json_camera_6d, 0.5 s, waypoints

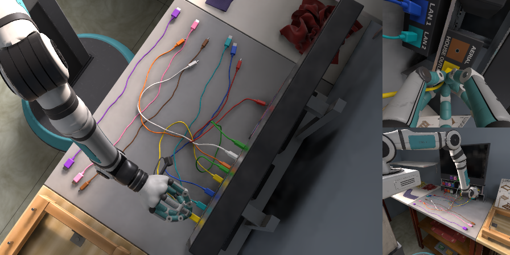R -12 236 1117, 80 57 19, -10 44 -89, 3, tips 0 -11 145, 7 -3 142, 5 8 144, -5 5 142, -12 -2 145. Base. Camera 1274, 1 -22 -98
{"arm": {"position": [-0.012, 0.236, 1.117], "rotation": [0.589, -0.694, -0.414, -0.103, 0.443, -0.890], "gripper": 0.003, "thumb": [0.000, -0.011, 0.145], "index": [0.007, -0.003, 0.142], "middle": [0.005, 0.008, 0.144], "ring": [-0.005, 0.005, 0.142], "little": [-0.012, -0.002, 0.145]}, "base": [0.000, 0.000, 0.000]}

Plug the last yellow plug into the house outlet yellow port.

{"arm": {"position": [-0.009, 0.239, 1.118], "rotation": [0.590, -0.693, -0.415, -0.103, 0.445, -0.890], "gripper": 0.000, "thumb": [0.000, -0.001, 0.139], "index": [-0.003, 0.001, 0.136], "middle": [-0.002, -0.003, 0.136], "ring": [0.003, -0.003, 0.136], "little": [0.004, 0.001, 0.135]}, "base": [0.001, 0.000, 0.001]}
